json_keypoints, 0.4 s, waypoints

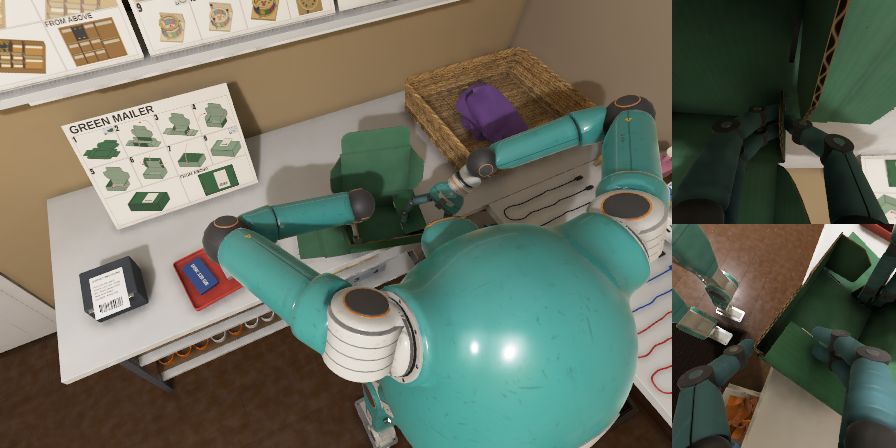R 337 -90 64, -3 58 -81, 85 44 28, 64, tips 0 -41 146, 12 39 147, -12 40 146. L 454 78 37, 48 -7 -88, 15 99 0, 0, tips 0 6 144, 12 -9 146, -12 -7 145. Base. Camera -119 346 936, 52 -22 -83, -37 -93 2
{"right": {"points": [340.2, -160.2, 161.4, 301.4, -108.8, 51.9, 372.8, -72.2, 75.7], "thumb": [0.0, -41.2, 145.5], "index": [11.5, 39.0, 146.6], "middle": [-11.5, 40.1, 146.4]}, "left": {"points": [396.8, 86.2, 141.7, 455.7, 87.6, 36.6, 452.7, 67.8, 36.6], "thumb": [0.0, 5.8, 144.3], "index": [11.5, -8.8, 146.1], "middle": [-11.5, -7.0, 145.1]}, "base": [0.0, 0.0, 0.000]}

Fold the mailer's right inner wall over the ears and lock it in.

{"right": {"points": [344.8, -147.7, 170.9, 303.2, -122.7, 52.5, 371.5, -70.1, 72.7], "thumb": [0.0, -43.0, 145.5], "index": [11.5, 41.7, 146.7], "middle": [-11.5, 42.0, 146.5]}, "left": {"points": [399.4, 85.3, 138.5, 456.7, 86.7, 32.6, 453.6, 67.0, 32.6], "thumb": [0.0, -16.3, 131.3], "index": [11.5, 14.2, 133.1], "middle": [-11.5, 10.8, 136.4]}, "base": [0.1, -0.4, -0.001]}
